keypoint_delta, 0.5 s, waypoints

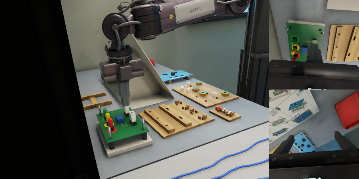R 16 111 1056, 0 100 0, 10 0 99, 110. L -48 235 529, 0 100 0, 94 0 34, 0. Base. Camera 322, -3 36 93, 100 9 0

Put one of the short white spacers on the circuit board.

R499499498501501500501500500 L563486537526499508481499481 B500500500
